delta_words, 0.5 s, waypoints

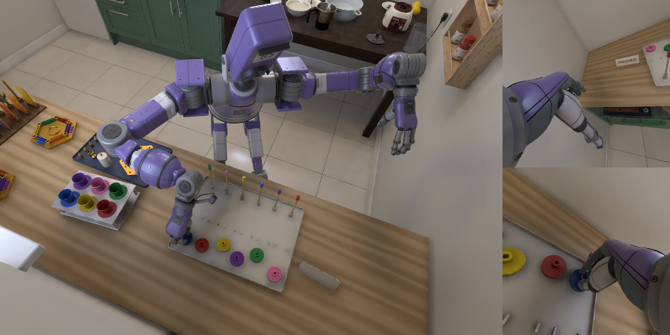R -184 912 322, 0 100 0, -43 0 -90, 10, tips 16 33 125, 23 59 125, 6 58 126, -10 40 66. L 486 644 573, 0 100 0, -15 0 99, 96, tips 15 12 123, 21 -106 124, 4 -106 125, -13 -107 122. Base. Camera 944, 4 83 56, 100 -5 0

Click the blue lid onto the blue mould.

R left 1 up 28 cw 1 close 10t501512496i499496499m500494497r500500497 B500500500
